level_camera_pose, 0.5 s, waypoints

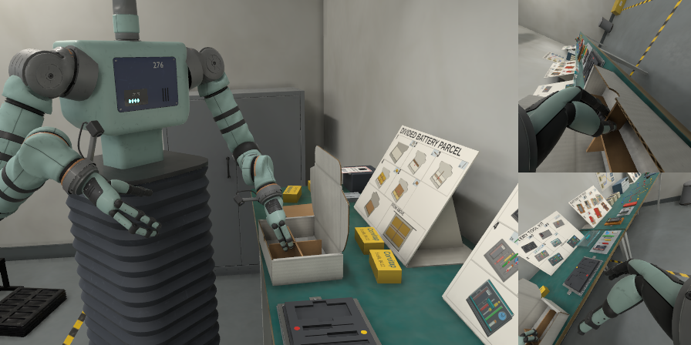R -200 237 699, 75 47 46, 31 36 -88, 81, tips 13 -10 103, 18 89 104, 3 90 105. L 48 425 944, 33 94 0, -15 5 99, 4, tips 12 -30 105, 18 -46 106, 4 -47 105. Base. Camera 463, -1 25 97, 100 4 0
R450559425575547546531536412081t500500500i500500500m500500500 L512606486533594500485505599004t500500500i500500500m500500500 B500500500

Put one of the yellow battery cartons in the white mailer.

L512606486533594500485505599016t500505500i500493500m500494500
